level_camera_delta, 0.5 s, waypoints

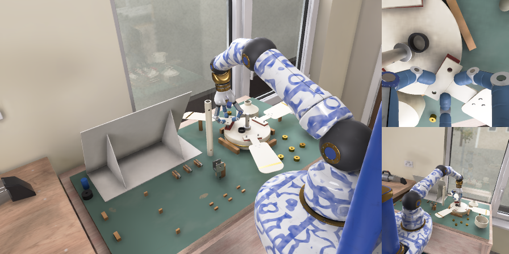R 113 635 1073, 12 99 -5, -91 13 40, 31, tips 0 -25 132, 20 12 132, -20 12 132. Base. Camera 733, -4 52 85, 100 8 0

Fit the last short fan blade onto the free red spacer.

R500510501504501503485t500507497i490494493m510494493 B500500500
